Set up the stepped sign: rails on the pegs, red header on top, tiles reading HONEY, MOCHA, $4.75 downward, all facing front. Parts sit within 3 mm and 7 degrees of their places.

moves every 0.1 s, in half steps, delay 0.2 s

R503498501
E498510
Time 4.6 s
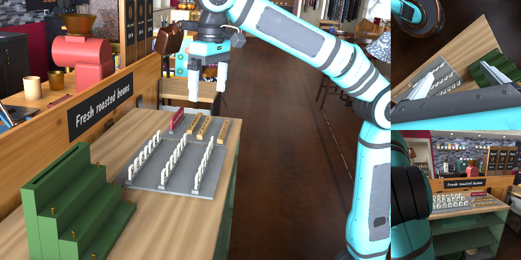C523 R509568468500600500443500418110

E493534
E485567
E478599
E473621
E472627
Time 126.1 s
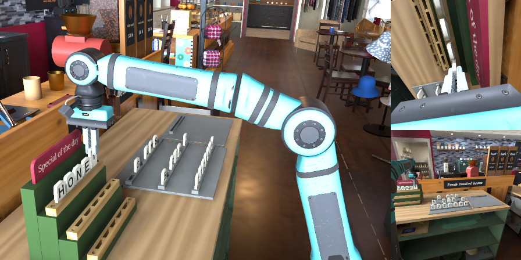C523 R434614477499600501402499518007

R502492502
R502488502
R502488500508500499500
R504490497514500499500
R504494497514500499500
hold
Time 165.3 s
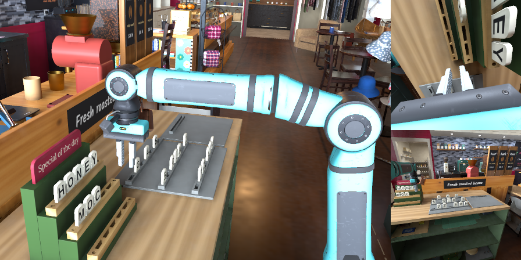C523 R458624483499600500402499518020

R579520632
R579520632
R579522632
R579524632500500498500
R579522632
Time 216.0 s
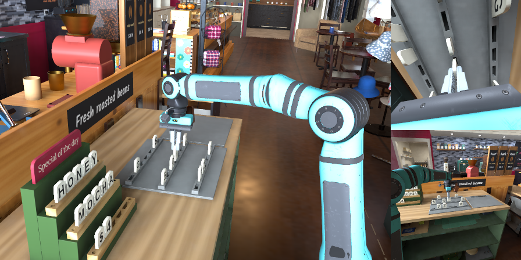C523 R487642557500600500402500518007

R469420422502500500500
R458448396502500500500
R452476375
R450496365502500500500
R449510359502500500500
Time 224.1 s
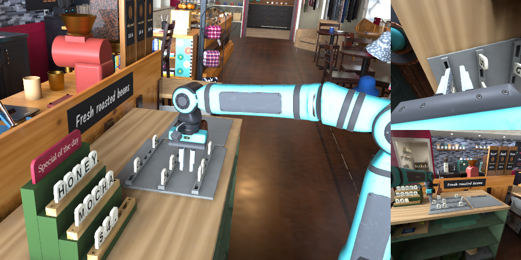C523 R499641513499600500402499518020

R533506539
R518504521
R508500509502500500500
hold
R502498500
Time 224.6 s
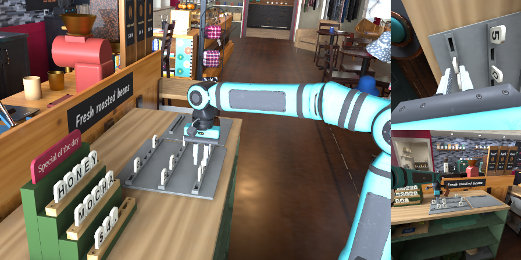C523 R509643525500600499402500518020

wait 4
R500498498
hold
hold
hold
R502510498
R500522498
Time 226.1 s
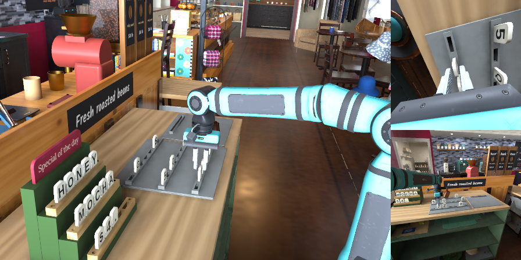C523 R509648526500600500402500518020

hold
hold
R502498500500500500480
hold
hold
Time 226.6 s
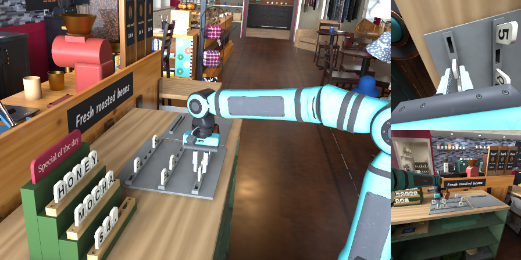C523 R509649526500600500402500518019

hold
R502490498
R502476498
R497462492
R487452482
R466450459
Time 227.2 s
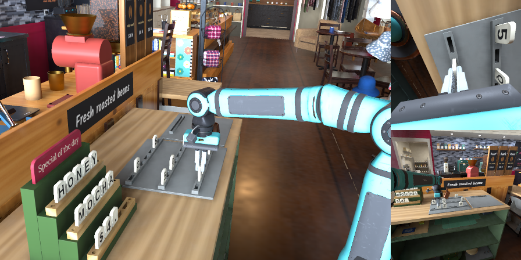C523 R509647526500600500402500518007

R443454431502500500500
R424462408
R411472394504500499500
R406480387
R405486384502500500500
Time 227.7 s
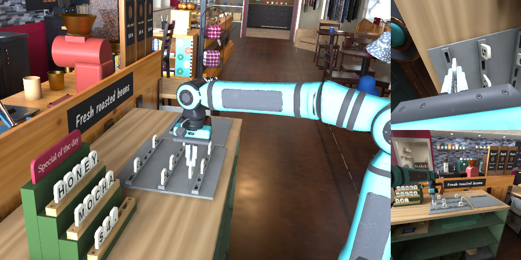C523 R499639515500600501402500518007

R404490382502500500500
R406492382502500502500
R406494382502500502500
R406496382502500502500
R404498382504500499500
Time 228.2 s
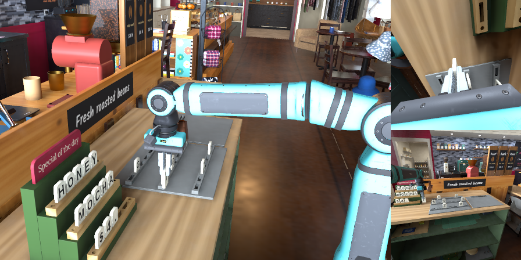C523 R480636492501600504402500518007

R404500384
R409504392502500500500
R422508404
R440512426
R462516453
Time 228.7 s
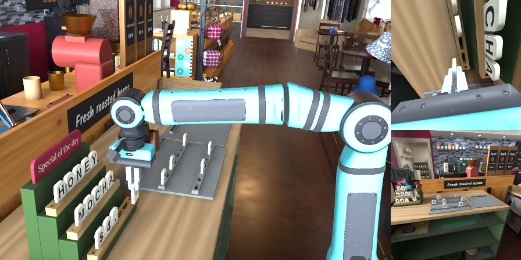C523 R461637470502600507402500518007

R481516475
hold
hold
hold
hold
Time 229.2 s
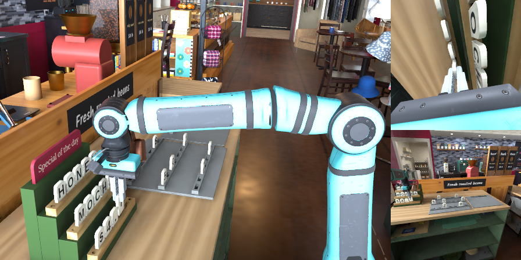C523 R455640462501600507402500518007

hold
R502498502
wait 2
R505500503502500502500
R503504504
R502506502503500504500
R502506500
R502504500498500502500
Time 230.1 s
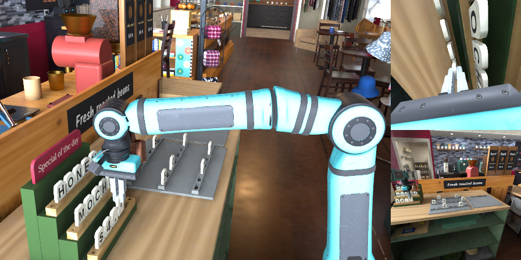C523 R454640462501600507402500518007

R502504502492500502500
R503506505486500503500
R503508505486500503500
R505510503
R504512501
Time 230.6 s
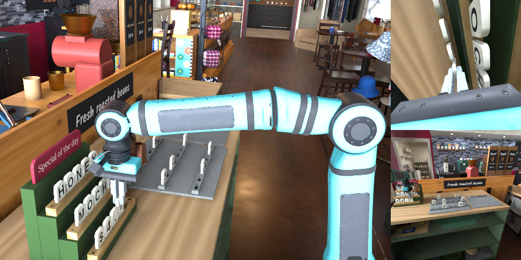C523 R454642462499600503402499518007

R504512501
hold
hold
hold
hold
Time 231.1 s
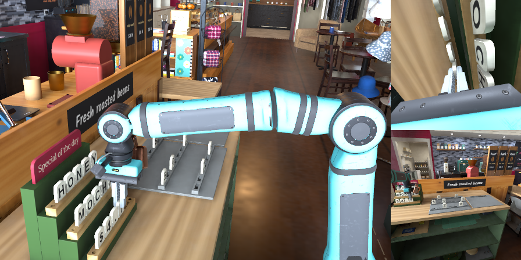C523 R455645462499600501402499518007

R502498500500500500513
hold
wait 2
R502490502
R502478502
R505462505
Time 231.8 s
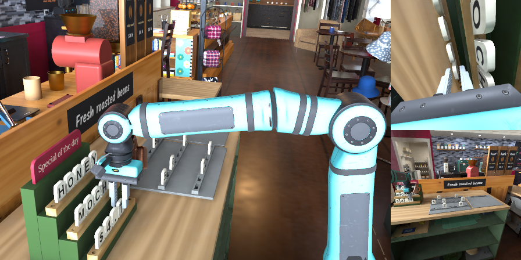C523 R455645462499600501402499518020

R509452515
R518450533
R533458567
R547472599
R557490622
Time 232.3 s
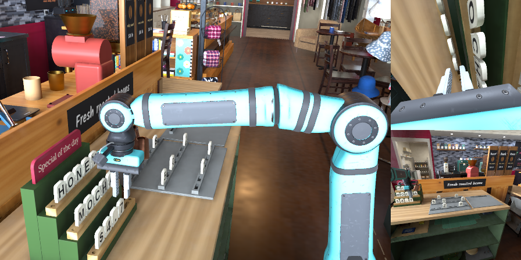C523 R456638465499600501402499518020

R561506631
R563518633500500498500
R564526635
R563530635
R563526631
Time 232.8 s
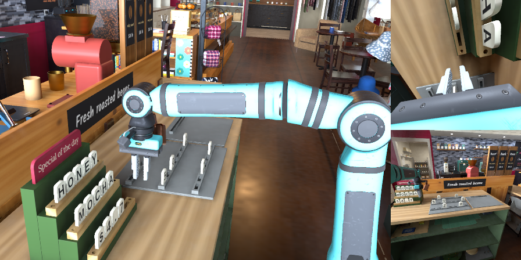C523 R467637489499600500402499518020

R559518619
R549512601
R536508575
R525506548
R515502526
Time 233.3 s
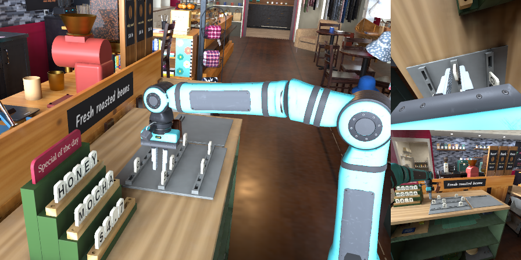C523 R477642513499600499402500518020

R508500511
hold
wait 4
R500498498
hold
hold
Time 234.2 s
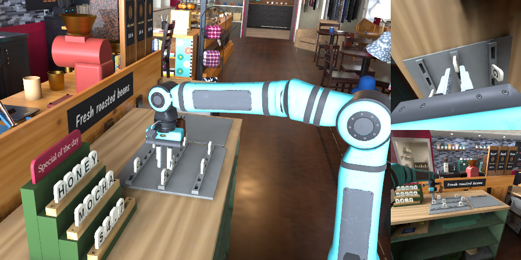C523 R480643518500600500402500518020

hold
R502510498
R502522498
R502530498
R502530500
R502522500
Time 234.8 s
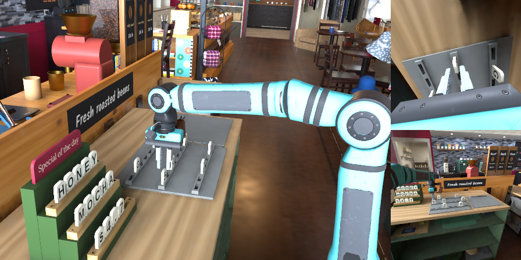C523 R479644517500600500402500518020

R502516500
hold
hold
hold
R502498500500500500480
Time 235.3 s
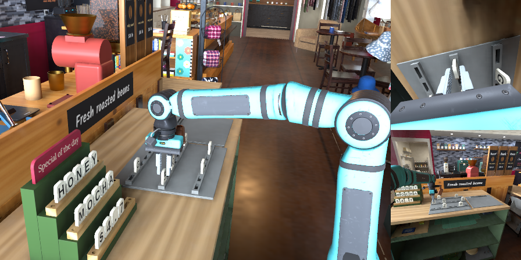C523 R479649517500600500402500518020

hold
hold
hold
R502496500
R502484500
R502472498
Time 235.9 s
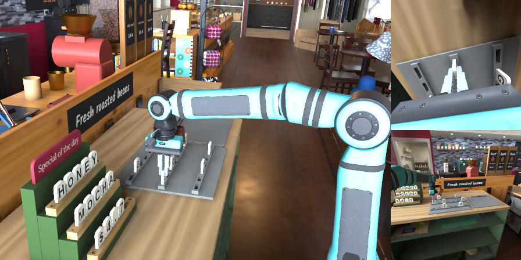C523 R479649517500600500402500518007

R496458491
R492450477
R477446451502500500500
R464448425
R451456401504500499500
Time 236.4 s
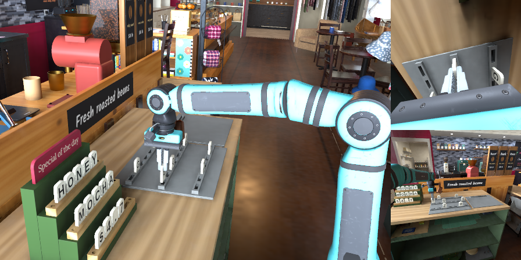C523 R478643515500600500402500518007

R444466388506500499500
R443478383506500499500
R442484381506500499500
R442494381
R444500385504500499500
